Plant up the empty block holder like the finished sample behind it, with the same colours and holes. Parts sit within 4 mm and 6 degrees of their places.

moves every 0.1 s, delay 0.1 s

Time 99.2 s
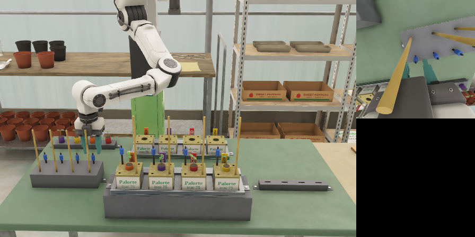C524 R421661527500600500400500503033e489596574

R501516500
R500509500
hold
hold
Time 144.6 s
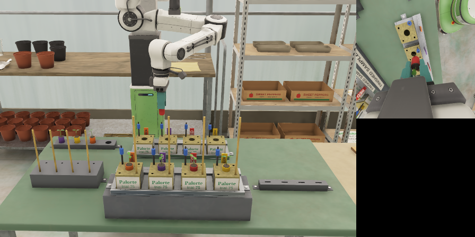C524 R487633573499600500512500599023e541563633

R555501491500503499500
R554505492500503499500
R544514493500503500500
R526524496500503500500e499511504
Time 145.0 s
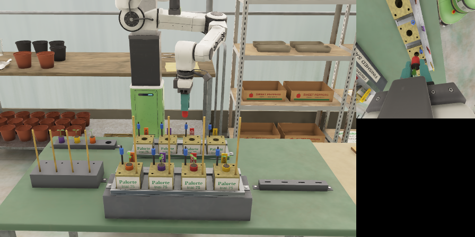C524 R510634569500600500517500599023e542561643

R511533498e498516498
R503540499499502499500e497520496
R500540500
R499532501500501500500
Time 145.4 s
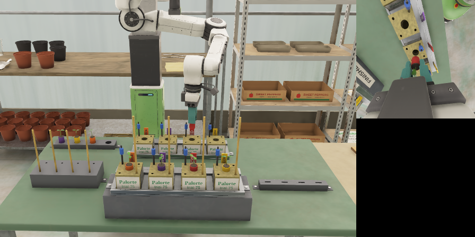C524 R515649568500600500520500598023e541568644

R499520500
R499510500
hold
hold
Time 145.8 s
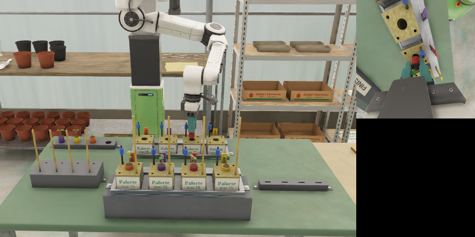C524 R515657569500600500520500598023e540574643

R500500500
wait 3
R500500500
R500503500
R500505500
R500506500
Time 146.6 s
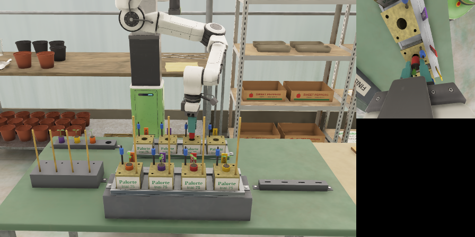C524 R515658569500600500520500598023e540574643

R500505500
R500505500
R500505500
R500506501
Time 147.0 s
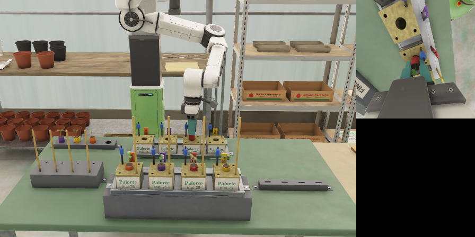C524 R515660569499600500520500598023e540576643

R500506501
R500505500
R500505500
R500506500
